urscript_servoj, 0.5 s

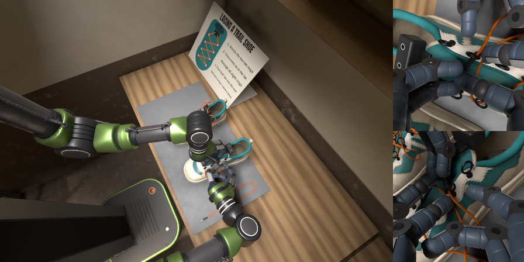R joints 3 4 73 73 -97 14, 516 -34 101, 46 74 -50, 76 -61 -21, 0, tips 0 -14 146, 12 17 146, -12 -21 97. L joints -23 6 93 16 -100 29, 531 11 109, 54 -15 -83, -84 -19 -51, 0, tips 0 5 129, 12 -4 132, -12 -4 130. Torso joints 743. Base. Camera 361 -136 800, 19 37 -91, 89 -45 0
servoj([0.0522, 0.0639, 1.2799, 1.2761, -1.6999, 0.2462]) # right
rq_move(255) # right
set_thumb([0.000, -0.014, 0.146]) # right
set_index([0.012, 0.017, 0.146]) # right
set_middle([-0.012, -0.021, 0.097]) # right
servoj([-0.3965, 0.1026, 1.6232, 0.2732, -1.7442, 0.5071]) # left
rq_move(255) # left
set_thumb([0.000, 0.005, 0.129]) # left
set_index([0.012, -0.004, 0.132]) # left
set_middle([-0.012, -0.004, 0.130]) # left
set_torso([0.743])
set_base([0.000, 0.000, 0.0000])

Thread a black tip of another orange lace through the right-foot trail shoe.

servoj([0.0515, 0.0626, 1.2818, 1.2759, -1.6993, 0.2465]) # right
set_thumb([0.000, -0.010, 0.145]) # right
set_index([0.012, 0.018, 0.146]) # right
set_middle([-0.012, -0.022, 0.097]) # right
servoj([-0.4535, 0.0124, 1.7259, 0.1276, -1.6057, 0.5840]) # left
set_thumb([0.000, 0.001, 0.127]) # left
set_index([0.012, 0.000, 0.129]) # left
set_middle([-0.012, -0.003, 0.129]) # left
